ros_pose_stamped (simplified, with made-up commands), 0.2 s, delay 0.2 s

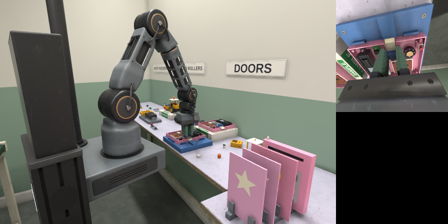R 409 7 66, 0 -1 -100, -98 22 0, 19. Base. Camera -227 -613 385, 62 75 -23, 77 -64 -2
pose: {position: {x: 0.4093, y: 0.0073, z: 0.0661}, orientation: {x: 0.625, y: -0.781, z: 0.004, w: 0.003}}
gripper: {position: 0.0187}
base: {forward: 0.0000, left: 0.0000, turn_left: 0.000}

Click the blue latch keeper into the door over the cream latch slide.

pose: {position: {x: 0.4092, y: 0.0069, z: 0.0607}, orientation: {x: 0.625, y: -0.781, z: 0.004, w: 0.002}}
gripper: {position: 0.0097}
